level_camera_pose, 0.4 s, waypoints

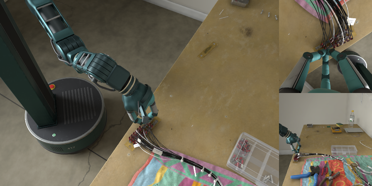R 21 689 372, 22 97 -10, -94 24 23, 0, tips 0 -6 153, 5 3 154, -5 3 152. Camera 731, 0 82 57, 100 0 0
R505672343522597490406524523000t500500500i500500500m500500500

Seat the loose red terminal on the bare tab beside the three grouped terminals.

R505673344529593476405531506055t500534474i459476456m538478460
